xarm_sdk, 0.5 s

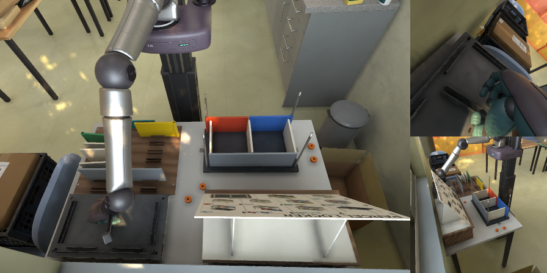R 660 -194 62, 0 0 -100, 0 -100 0, 17, tips 17 25 106, 17 69 107, 6 43 75, -10 40 66, -22 39 60. Base. Camera 885 210 917, -57 -7 -82, -3 100 -6
arm.set_servo_cartesian([659.9, -194.1, 61.8, -180.0, 0.1, 0.0])
arm.set_gripper_position(148)
arm.move_thumb(16.7, 24.7, 106.4)
arm.move_index(17.0, 69.3, 107.3)
arm.move_middle(6.3, 43.4, 74.7)
arm.move_ring(-10.1, 40.4, 66.5)
arm.move_little(-21.5, 39.0, 60.1)
base.move(0.0, 0.0, 0.0)

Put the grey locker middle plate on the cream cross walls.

arm.set_servo_cartesian([660.1, -193.5, 41.0, -180.0, 0.1, 0.1])
arm.set_gripper_position(150)
arm.move_thumb(16.6, 24.8, 106.4)
arm.move_index(17.0, 69.4, 107.2)
arm.move_middle(5.8, 43.5, 74.6)
arm.move_ring(-10.1, 40.4, 66.6)
arm.move_little(-21.1, 39.8, 59.6)
base.move(-0.1, 0.1, 0.0)
